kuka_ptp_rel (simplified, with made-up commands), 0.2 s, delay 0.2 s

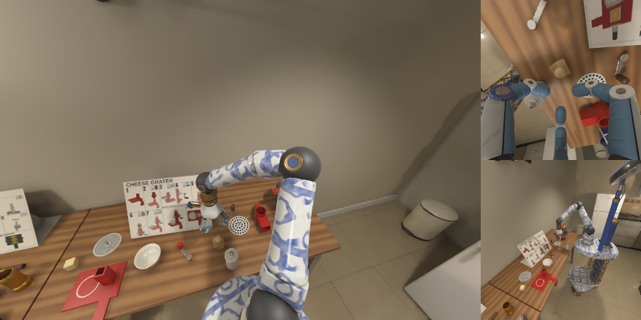R joints -122 -41 -107 120 -49 58 110, 439 -7 182, -1 -1 -100, 38 -92 1, 38, tips 0 -27 132, 24 13 133, -23 13 133. Torso joints 581. Base. Camera 16 106 823, 71 -42 -57, -51 -86 0

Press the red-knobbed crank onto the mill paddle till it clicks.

PTP_REL {A1 -11.44, A2 -3.10, A3 -6.74, A4 -1.77, A5 -3.10, A6 -3.47, A7 12.70}
